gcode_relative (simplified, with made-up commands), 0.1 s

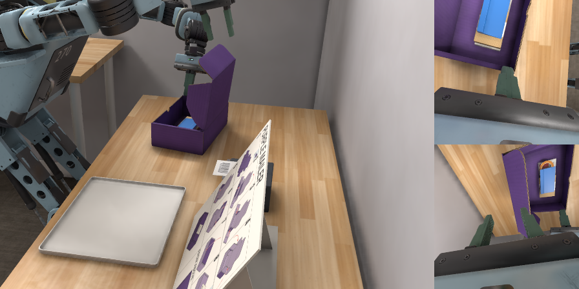R 601 -78 330, 28 -4 -96, -95 13 -29, 52. L 474 79 86, -5 -48 -88, -99 11 0, 0. Base. Camera 815 -1403 656, -14 88 -45, 98 18 4

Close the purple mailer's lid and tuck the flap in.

T1 G91 G1 X5.3 Y3.8 Z-7.9 A0.3 B3.0 C-0.1 S51.8
